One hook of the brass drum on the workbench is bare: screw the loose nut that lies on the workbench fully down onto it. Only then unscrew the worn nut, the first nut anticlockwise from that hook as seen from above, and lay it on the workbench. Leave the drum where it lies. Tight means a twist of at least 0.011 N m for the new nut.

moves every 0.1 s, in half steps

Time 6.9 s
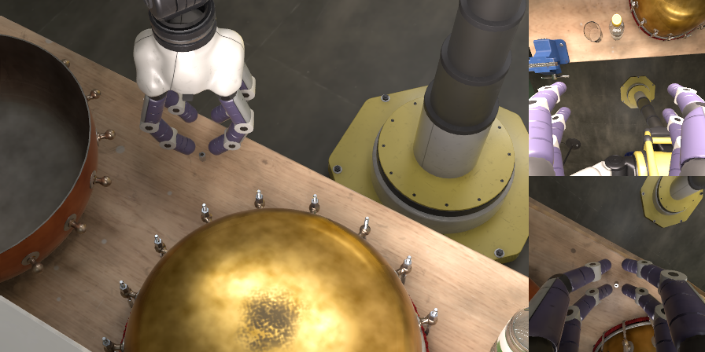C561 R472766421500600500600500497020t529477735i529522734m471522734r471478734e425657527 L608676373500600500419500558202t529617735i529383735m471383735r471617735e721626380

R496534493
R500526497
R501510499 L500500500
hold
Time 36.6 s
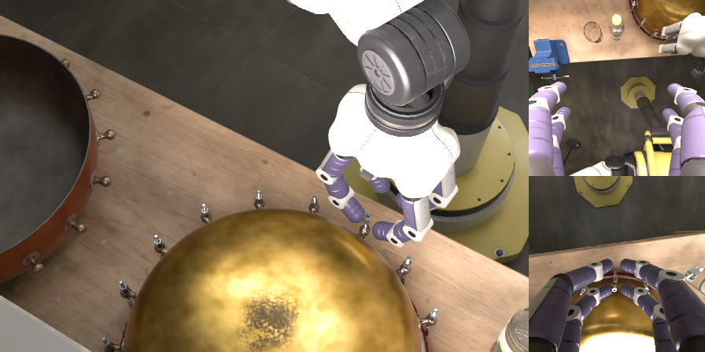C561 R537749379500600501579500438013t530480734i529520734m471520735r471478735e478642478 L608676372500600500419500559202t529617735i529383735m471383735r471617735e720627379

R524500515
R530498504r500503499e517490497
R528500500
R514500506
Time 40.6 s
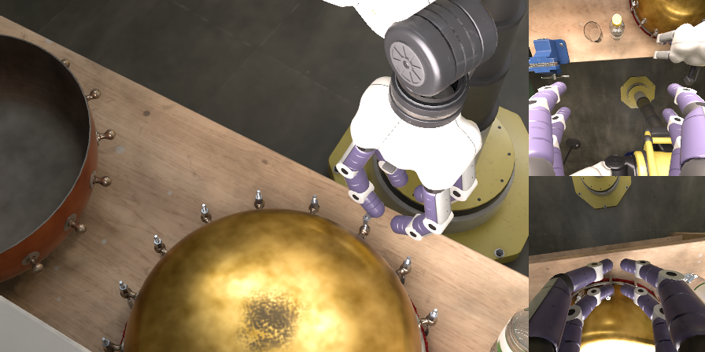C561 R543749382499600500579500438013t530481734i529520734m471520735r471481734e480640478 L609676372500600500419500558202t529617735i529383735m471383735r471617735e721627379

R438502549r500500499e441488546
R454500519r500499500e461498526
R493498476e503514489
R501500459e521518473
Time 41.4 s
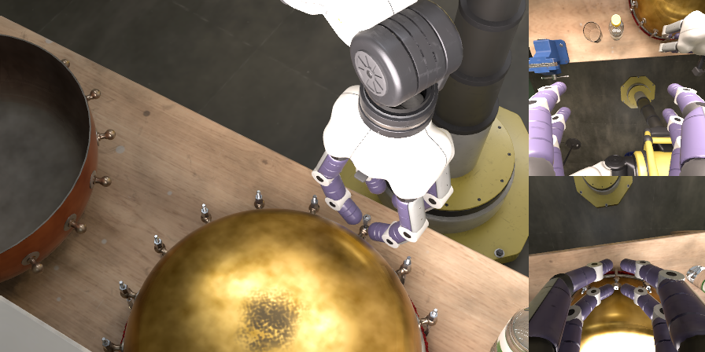C561 R536749378501600501579500438013t530480734i529520734m471520735r471480735e477642478 L608676372500600500419500559202t529617735i529383735m471383735r471617735e720627379

R523502517e506486506
R524500515
R530500504
R528500500r500503499
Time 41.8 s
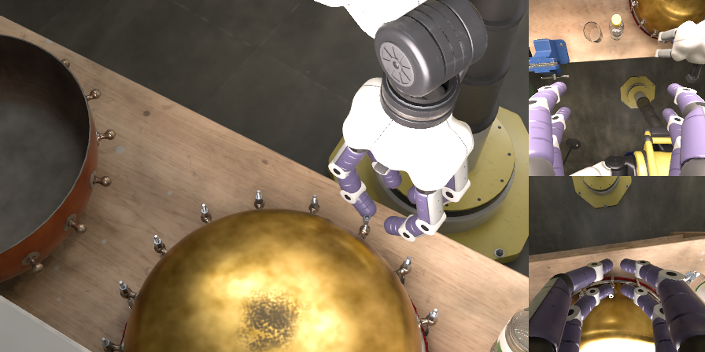C561 R542750380500600500579500438013t530480734i529520734m471520735r471478735e479640478 L608676372500600500419500558202t529617735i529383735m471383735r471617735e721627379

R516500504
R473500530r500503499e471490524
R438500549r500501500e443484547
R454498519r500499500e462496527
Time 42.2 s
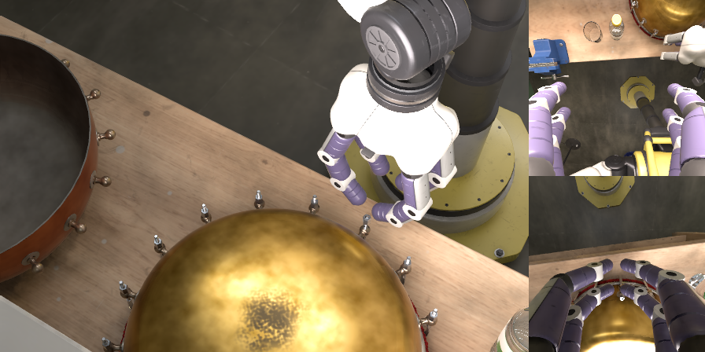C561 R535750387499600499579500438013t530480734i529520734m471520734r471481734e475638482 L608676373500600500419500558202t529617735i529383735m471383735r471617735e721627379

R491498477e501514490
R501502459e519520472
R487502462e514516477
R493500473e514512483
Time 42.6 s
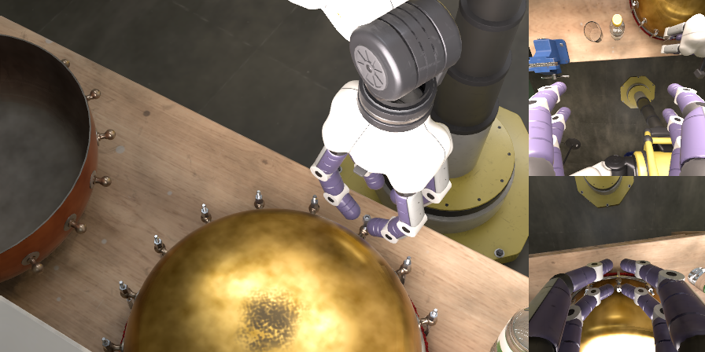C561 R534750380500600501579500439013t530480734i529520734m471521735r471480734e476641479 L608676372500600500419500558202t529617735i529383735m471383735r471617735e721627379

R513500481e518504487
R524502498
R523500517
R526500517r500502500
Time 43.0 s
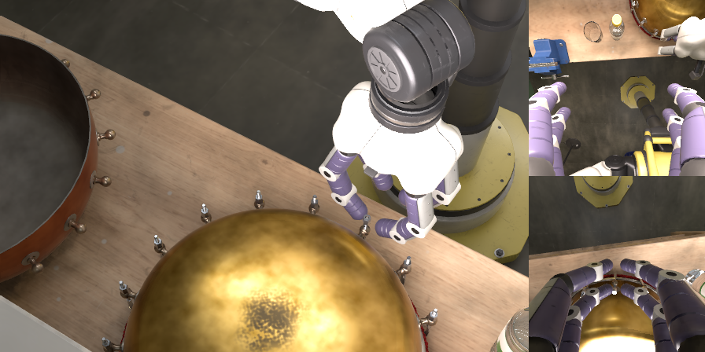C561 R538750380500600500579500438013t530480734i529520734m471520735r471478735e478641478 L608676372500600500419500558202t529617735i529383735m471383735r471617735e721627379

R530498504r500503500
R527500498
R514500506r500504499
R472500531e472486526
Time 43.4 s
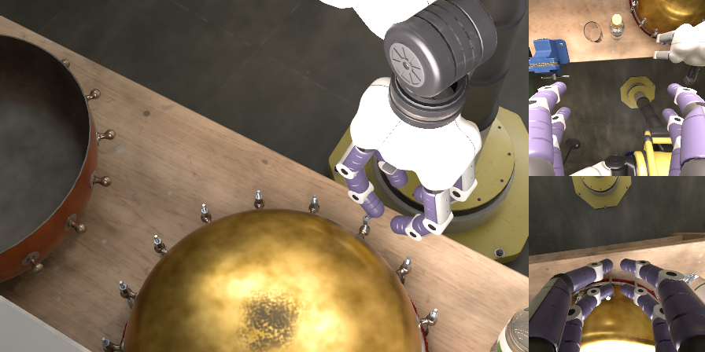C561 R543750382499600500579500438013t530481734i529520734m471520735r471481735e480641477 L608676372500600500419500558202t529617735i529383735m471383735r471617735e721627379

R438500549r500500499e445482547
R454500519r500499500e462496527
R491500477e503514489
R501500459e519520472
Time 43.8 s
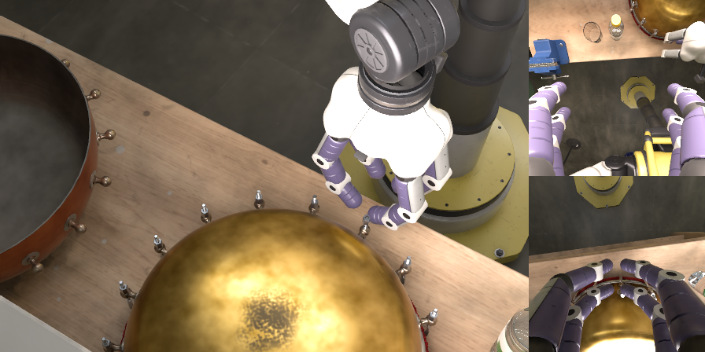C561 R536749383501600499579499439013t530480734i529520734m471520735r471481734e474639482 L608676372500600500419500559202t529617735i529383735m471383735r471617735e721627379

R487502462e514518477
R494502472e515512481
R513500481e520504486
R524500498e513494496
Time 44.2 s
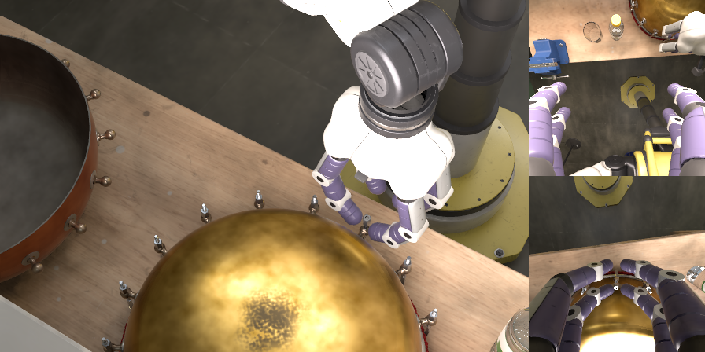C561 R536750378500600501579500438013t530480734i529520734m471520735r471480735e477642478 L608676372500600500419500559202t529617735i529383735m471383735r471617735e720627379

R523500517e506488506
R526500517e507488504
R531500505e513496496
R530500498r500503499e515498493
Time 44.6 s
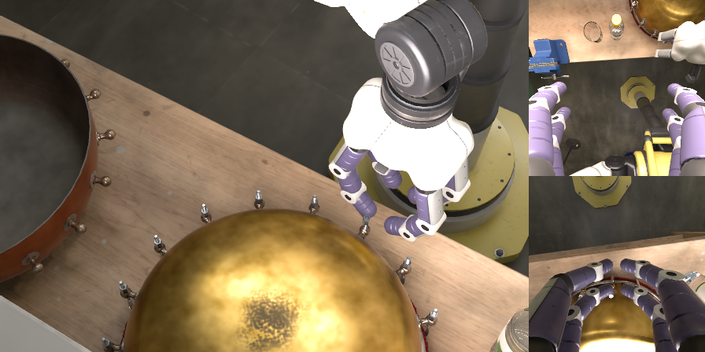C561 R542750380500600500579500438013t530480734i529520734m471520735r471479735e479640478 L608676372500600500419500558202t529617735i529383735m471383735r471617735e721627379

R516500504
R471500530
R437500547r500500501e440486547
R454500519r500499500
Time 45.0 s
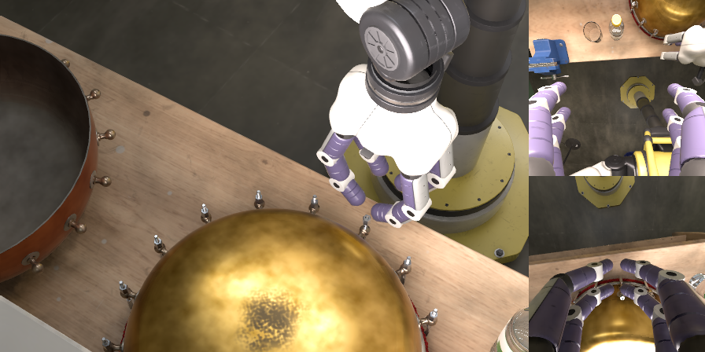C561 R535750387500600499579500438013t530480734i529520734m471520734r471480735e475638482 L608676373500600500419500559202t529617735i529383735m471383735r471617735e721627379

R493498479
R502502460
R487502462
R491502472
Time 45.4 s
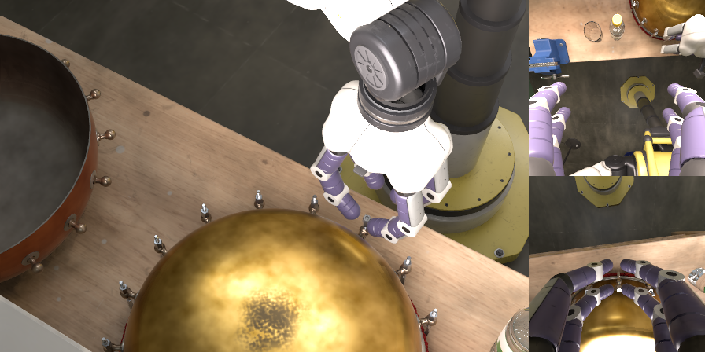C561 R534750380500600500579500439013t530480734i529520734m471521735r471480734e475642479 L608676372500600500419500558202t529617735i529383735m471383735r471617735e721627379

R511500480e521500487
R525500500
R524500518
R526500517r500502500
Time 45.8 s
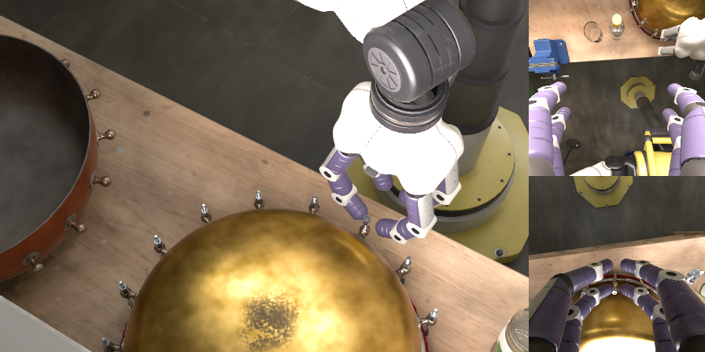C561 R538750380500600500579500438013t530480734i529520734m471520735r471478735e478641478 L608676372500600500419500558202t529617735i529383735m471383735r471617735e721627379

R530498504
R528500500r500503500
R514500506
R472500529r500502499e472488526
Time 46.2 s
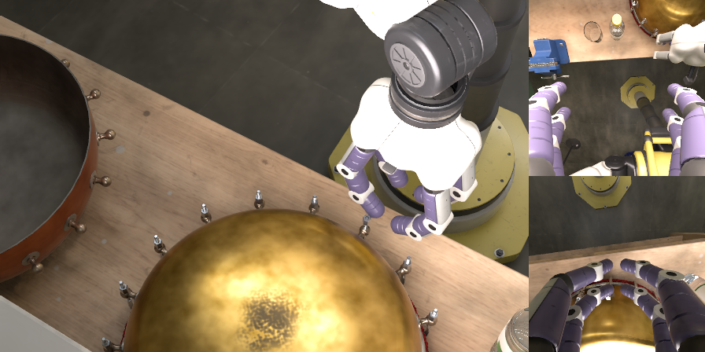C561 R543750382499600500579500439013t530481734i529520734m471520735r471481735e480641477 L608676372500600500419500558202t529617735i529383735m471383735r471617735e721627379

R437500547r500500499e445482547
R454500519r500499500
R491500477
R501500459
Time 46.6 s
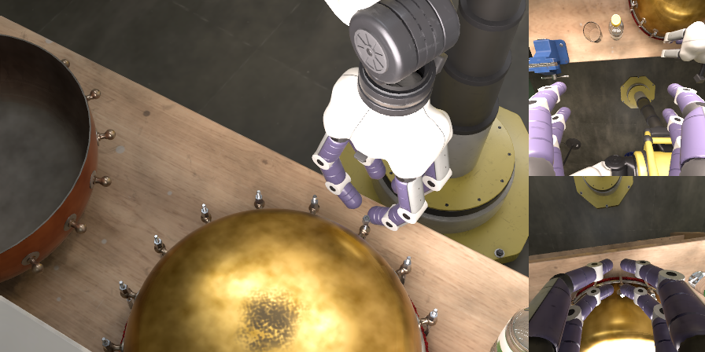C561 R536750383501600499579499439013t530480734i529520734m471520735r471480735e474640482 L608676373500600500419500559202t529617735i529383735m471383735r471617735e721627379

R488500463
R491502483
R507500493e513496496
R513500498
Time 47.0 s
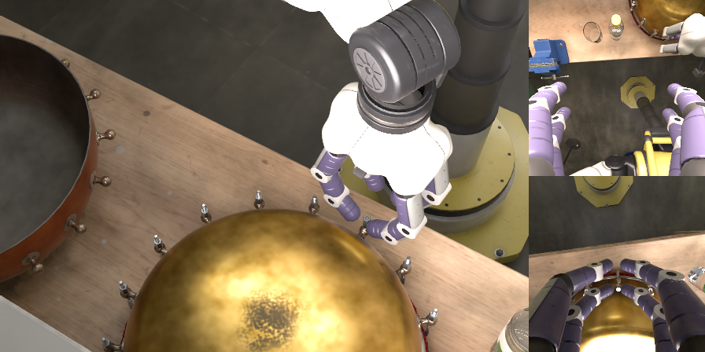C561 R535750380500600500579500438013t530480734i529520734m471520735r471480735e476642479 L608676372500600500419500559202t529617735i529383735m471383735r471617735e720627379

R507500499
R500500500
hold
R501500499
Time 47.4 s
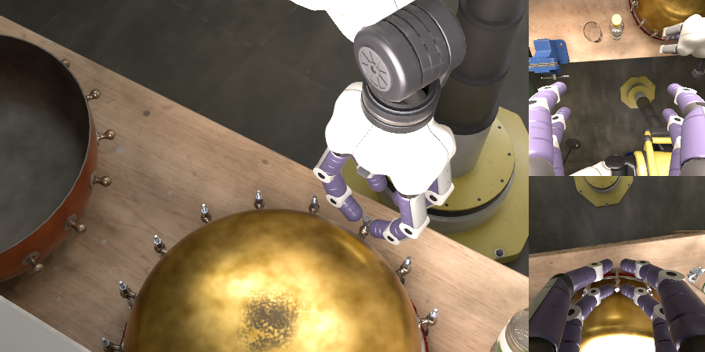C561 R536750380500600500579500438013t530480734i529520734m471520735r471480735e477641479 L608676372500600500419500558202t529617735i529383735m471383735r471617735e721627379

R503500491
R504500487
R508500500
R517500517
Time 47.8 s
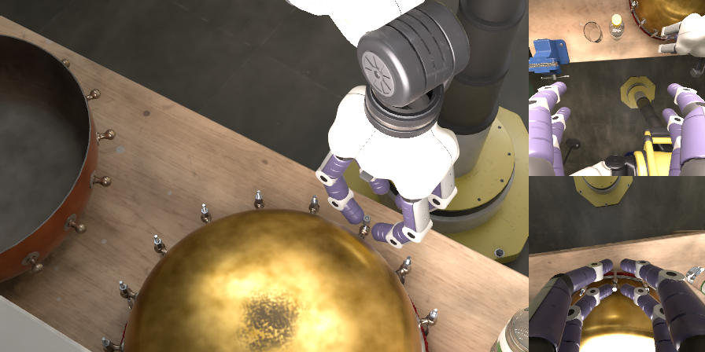C561 R537750379500600500579500438013t530480734i529520734m471520735r471478735e478642478 L608676372500600500419500559202t529617735i529383735m471383735r471617735e721627379

R526500517r500502499
R531500505r500503499e516492496
R528500500e518494493
R516500504r500504499e507496499
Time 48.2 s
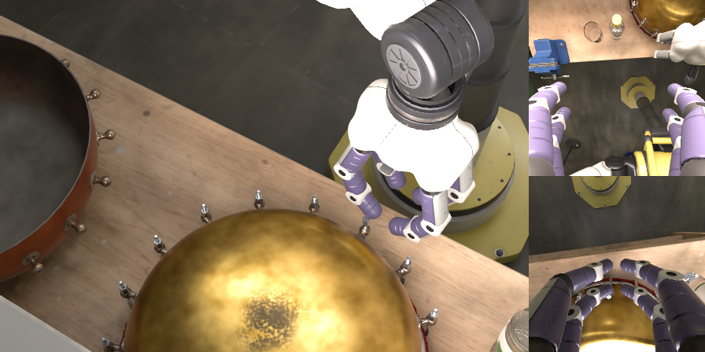C561 R543750380500600500579500438013t530480734i529520734m471520735r471480735e480640478 L608676372500600500419500558202t529617735i529383735m471383735r471617735e721627379

R472500529e471492524
R437502547r500501500e441488546
R455500520r500499500e461498526
R493498479e501512490
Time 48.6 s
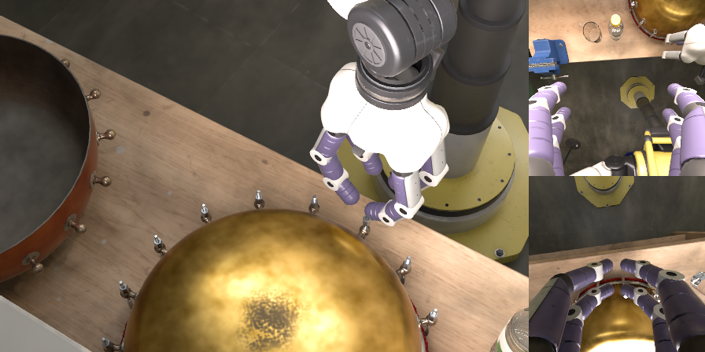C561 R535750386501600499579499438013t530480734i529520734m471520734r471481734e473638484 L608676373500600500419500559202t529617735i529383735m471383735r471617735e721627379

R501500459e521518473
R487502462e515516479
R493502473e514512483
R513500481e517506486
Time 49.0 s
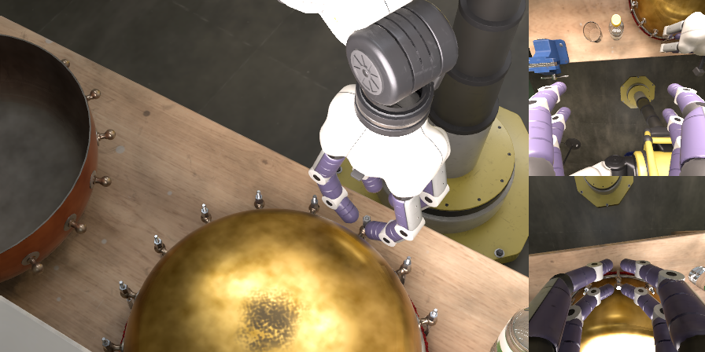C561 R535750379501600500579500438013t530480734i529520734m471520735r471481734e476642479 L608676373500600500419500559202t529617735i529383735m471383735r471617735e721627379

R524500498e513494496
R523502517e506486506
R524500515
R530498504
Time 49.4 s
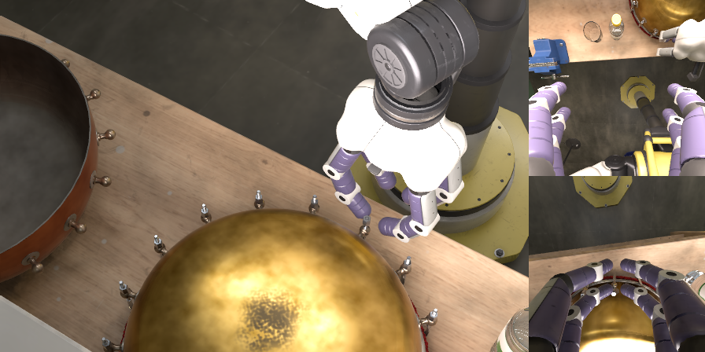C561 R540750381500600500579500438013t530480734i529520734m471520735r471478735e478641478 L608676373500600500419500558202t529617735i529383735m471383735r471617735e721627379

R528500500
R514500506r500503499
R472500529r500503499e472490526
R438500546r500501500e443486547
